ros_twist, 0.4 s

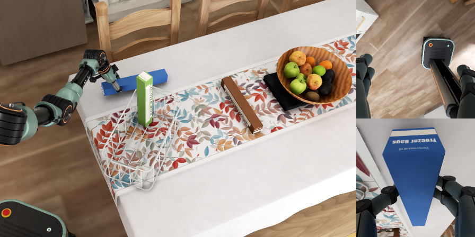R 682 -274 59, 28 -25 -93, 72 69 3, 39, tips 0 -27 145, 12 29 146, -12 29 146. L 315 327 425, 0 0 -100, 0 -100 0, 126, tips 0 75 145, 12 -74 147, -12 -74 147. Camera -463 -894 1642, 56 16 -82, 35 -94 5

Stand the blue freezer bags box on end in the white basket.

right_twist: {linear: {x: 0.067, y: -0.082, z: 0.135}, angular: {x: 0.51, y: -0.26, z: -0.35}}
right_gripper: {position: 0.024}
right_thumb: {thumb_x: 0.000, thumb_y: 0.000, thumb_z: 0.000}
right_index: {index_x: 0.000, index_y: 0.000, index_z: 0.000}
right_middle: {middle_x: 0.000, middle_y: 0.000, middle_z: 0.000}
left_twist: {linear: {x: 0.001, y: -0.001, z: 0.000}, angular: {x: 0.00, y: 0.00, z: 0.00}}
left_gripper: {position: 0.126}
left_thumb: {thumb_x: 0.000, thumb_y: 0.000, thumb_z: 0.000}
left_index: {index_x: 0.000, index_y: 0.000, index_z: 0.000}
left_middle: {middle_x: 0.000, middle_y: 0.000, middle_z: 0.000}
